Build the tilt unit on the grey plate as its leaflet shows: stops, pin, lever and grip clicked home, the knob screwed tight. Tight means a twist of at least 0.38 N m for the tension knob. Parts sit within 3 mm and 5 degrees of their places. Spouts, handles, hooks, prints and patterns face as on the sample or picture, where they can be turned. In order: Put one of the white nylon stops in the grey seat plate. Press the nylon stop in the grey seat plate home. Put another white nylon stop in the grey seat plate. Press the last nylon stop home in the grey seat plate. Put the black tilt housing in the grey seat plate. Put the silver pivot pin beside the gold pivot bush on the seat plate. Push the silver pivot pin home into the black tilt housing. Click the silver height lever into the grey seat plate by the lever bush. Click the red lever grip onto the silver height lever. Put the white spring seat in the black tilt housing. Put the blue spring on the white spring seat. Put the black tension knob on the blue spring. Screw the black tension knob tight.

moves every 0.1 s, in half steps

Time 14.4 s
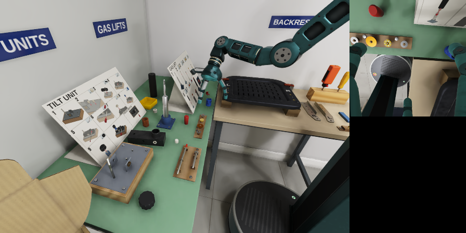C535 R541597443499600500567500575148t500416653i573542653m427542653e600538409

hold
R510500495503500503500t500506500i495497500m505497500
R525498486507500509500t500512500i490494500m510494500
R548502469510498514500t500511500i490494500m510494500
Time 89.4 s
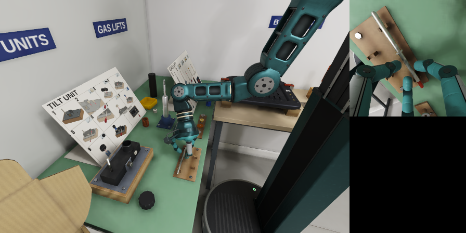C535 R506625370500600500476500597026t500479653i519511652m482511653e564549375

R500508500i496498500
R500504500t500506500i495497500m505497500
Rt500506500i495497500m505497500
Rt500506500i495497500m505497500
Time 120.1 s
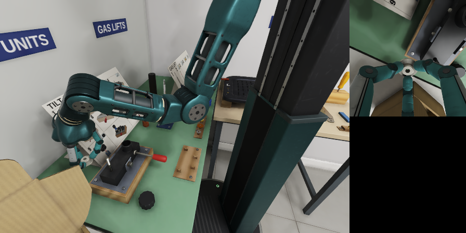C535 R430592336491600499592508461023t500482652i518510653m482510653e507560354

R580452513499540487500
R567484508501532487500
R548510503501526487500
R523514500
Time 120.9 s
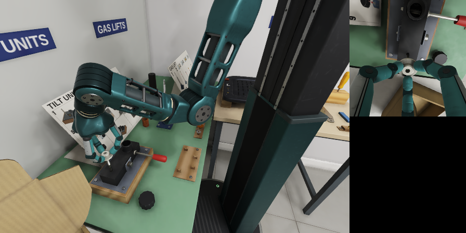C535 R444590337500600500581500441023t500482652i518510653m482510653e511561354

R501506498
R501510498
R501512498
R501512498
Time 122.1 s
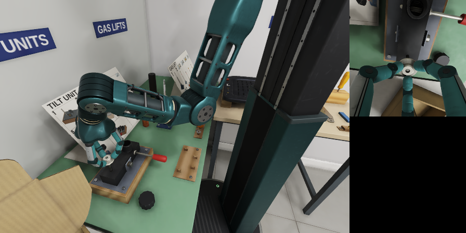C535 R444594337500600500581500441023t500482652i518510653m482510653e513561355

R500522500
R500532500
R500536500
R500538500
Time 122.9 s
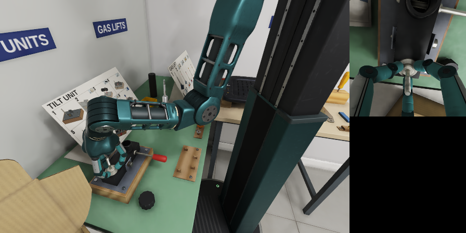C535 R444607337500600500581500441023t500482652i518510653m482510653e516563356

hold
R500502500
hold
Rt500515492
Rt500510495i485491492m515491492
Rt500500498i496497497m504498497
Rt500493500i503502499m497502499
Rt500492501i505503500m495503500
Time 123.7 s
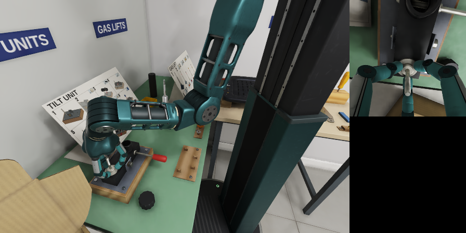C535 R444607337500600500581500441024t500480651i518510652m482510652e516563356

Rt500492501m494503501
Rt500496501i503502501m497502501
Rt500499500
Rt500501500
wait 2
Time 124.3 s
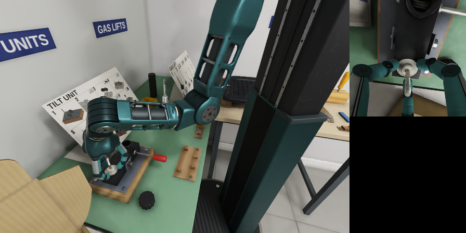C535 R444607337500600500581500441036t500474652i523513652m477513653e516563356

R500472500
R501444503499500502500t500497500i502501500m498501500
R505422508498506506500t500492500i507504500m493504500
R514416520498514512500t500488500i510506500m490506500
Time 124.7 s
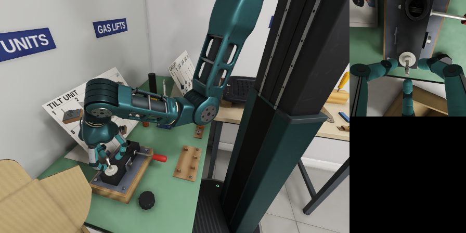C535 R445594338496600499579502438044t500469652i526515653m474515653e515562356

R534432547493528523500m491505500
R555458576492540533500
R564478597495544530500
R565488606498544523500
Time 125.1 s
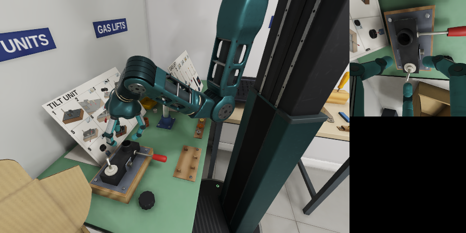C535 R455586355475597498557513419060t500462652i533519653m467519653e529565364

R562498607499542515500
R560504606502540507500
R560506606506538502500
R561506604506538500500
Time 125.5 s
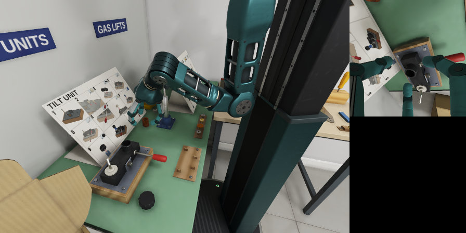C535 R468586378470595507530517406060t500462652i533519653m467519653e547565369

R563508605506538496500
R563512605507536492500
R566514604508536490500
R567516600509534488500
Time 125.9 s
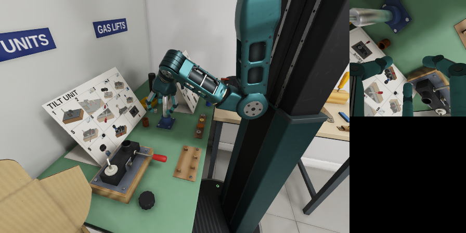C535 R483588401478596518505520402060t500461652i533519653m467519653e555563365

R570520599511532489500
R571522595512530490500
R576524593515526493500
R579526592517524494500
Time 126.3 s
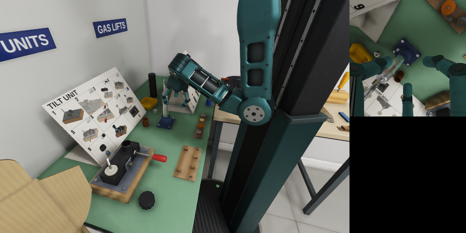C535 R499593422489595530486528405060t500461652i533519653m467519653e556562356

R580530588517522494500
R580530588515520493500
R580532588515520493500
R579534590516520491500
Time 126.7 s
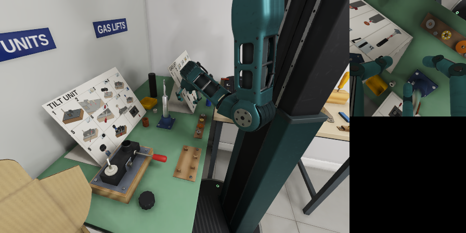C535 R516599441498591541473539412060t500461652i533519653m467519653e550562348

R577534589514520490500
R579534590512518490500
R579536590511518489500
R576538588509518488500
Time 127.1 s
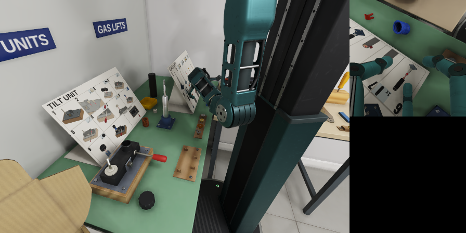C535 R534606460511587547464548420060t500461652i533519653m467519653e540564353

R573538585507518488500
R567536579504518489500
R551532562502516490500
R536526546500512489500
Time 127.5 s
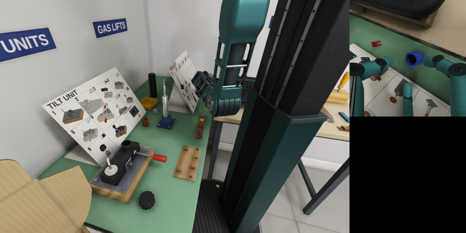C535 R547613475523585547459552426060t500461652i533519653m467519653e536566368

R519516524
hold
hold
hold
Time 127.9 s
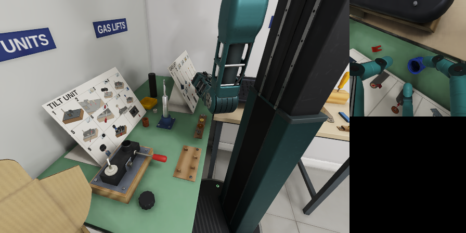C535 R548614477526585547459553426060t500461652i533519653m467519653e535565372

R501512498
R503524497
R503530497500502500500
R501528498
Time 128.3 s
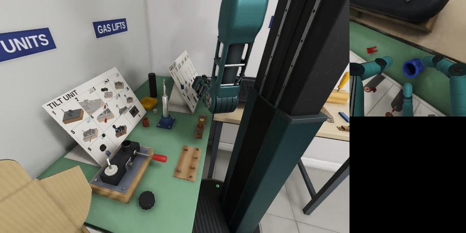C535 R549619476526585546458553426060t500461652i533519653m467519653e535565372

R498528499
R500526500t500503500i497498500m503498500
R500518500t500505500i495497500m505497500
R500510500t500505500
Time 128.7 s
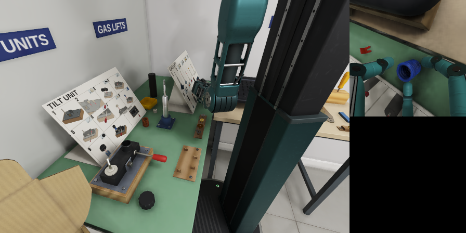C535 R549624476526585546458553426053t500465652i530517653m470517653e535565374

Rt500505500i495497500m505497500
R500502500t500505500i495497500m505497500
Rt500505500m505497500
Rt500505500i495497500m505497500
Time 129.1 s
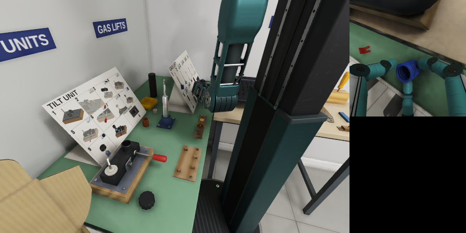C535 R549624476526585546458553426041t500471652i525514653m475514653e535565374

Rt500505500i495497500m505497500
Rt500505500m505497500
Rt500502500i495497500m505497500
Rt500503499i495497498m504498498
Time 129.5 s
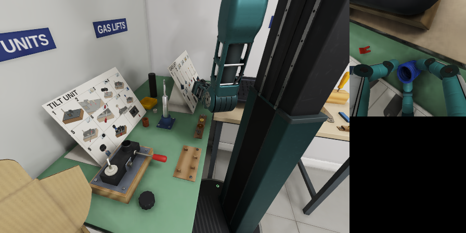C535 R549624476526585546458553426034t500474653i522513653m479512653e535565374

Rt500508497i489494495m510494495
Rt500513494i484491491m516491491
Rt500513494i483490491m517490491
Rt500511495
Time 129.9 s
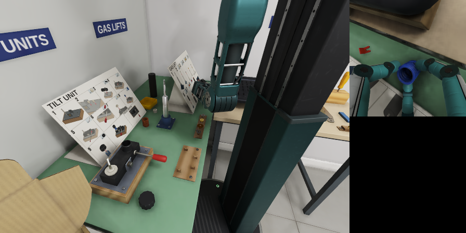C535 R549624476526585546458553426030t500477651i521512652m480512652e535565374

Rt500510496
hold
hold
R493482491499496502500
R482462480499492502500
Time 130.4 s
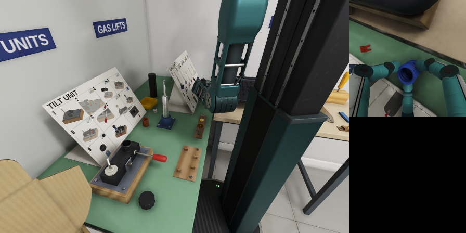C535 R548623476525585546459553426030t500477651i521512652m480512652e535565373

R464452459499488504500
R447452437498484506500
R435454424495480507500
R429454422493480506500
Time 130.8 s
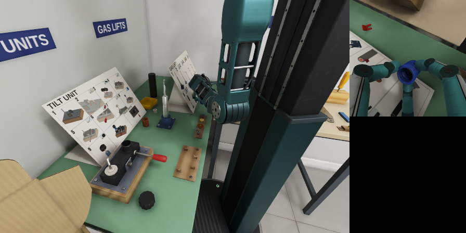C535 R535612461516587547467549420030t500477651i521512652m480512652e538565359

R427458421492480505500
R426460419490480505500t500509497i482491491m517492492
R426462419488480504500i482491491m517492492
R426464419488480504500i482491491m517492492
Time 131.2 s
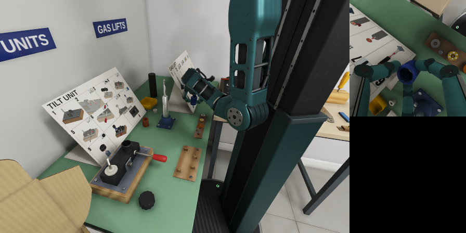C535 R519603444507591542478542412030t500477651i521512652m480512652e547563349

R426464419486478503500i482491491m517492492
R426464419484478503500i482491491m517492492
R424466418484476503500i482491491m517492492
R422468417486474503500i482492491m517492492
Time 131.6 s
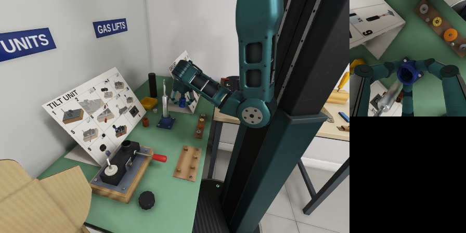C535 R505596428500594534491534406030t500477651i521512652m480512652e555562352

R425470416486472503500i482492491m517492492
R425472416486470503500i482492491m518492492
R424476413490464505500i482492491m518493492
R424478412493460508500i482492491m518493492
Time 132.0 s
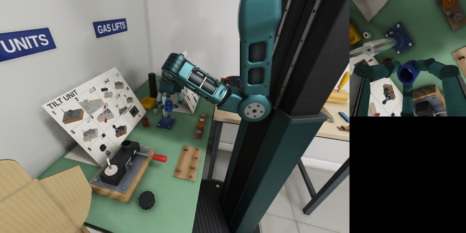C535 R487590407489596524516526405030t500477651i521512652m480512652e556563361

R427480410495456509500i482492491m518493492
R427482410496454511500i482492491m518493492
R430486407497450514500i481492491m518493492
R434488404499446515500i481492491m518493492
